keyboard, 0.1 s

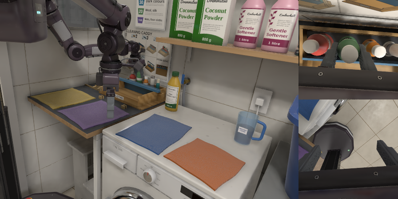R -109 277 648, 0 100 0, 19 0 -98, 110. L -38 348 1401, 24 93 29, 77 0 -64, 38. Base. Camera 1321, 3 35 94, 100 -8 0

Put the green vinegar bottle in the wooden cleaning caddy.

L> f3 x3
